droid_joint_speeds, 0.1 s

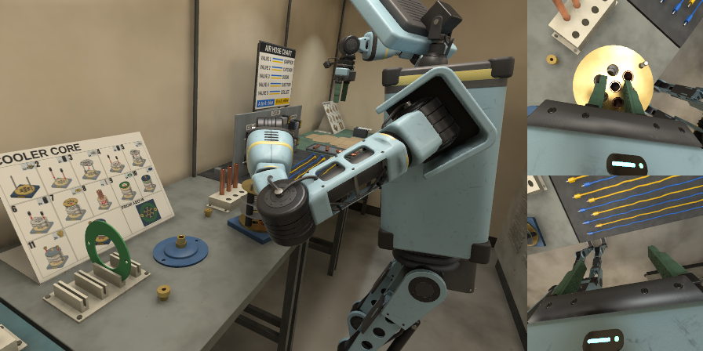R joints 4 128 21 114 129 -85 31, 340 -368 405, 0 0 -100, 0 -100 0, 110. L joints 55 45 -48 122 69 -80 -4, 415 136 164, 21 -46 -87, -91 -42 0, 29. Torso joints 508. Base. Camera 26 965 493, 41 -86 -32, -89 -45 9

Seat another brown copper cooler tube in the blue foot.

[-0.01, 0.00, 0.00, -0.01, 0.00, 0.00, 0.00, 0.00, 0.02, 0.00, 0.01, 0.02, 0.02, -0.03, 0.02, 0.73, 0.000, 0.000, 0.000, 0.00]
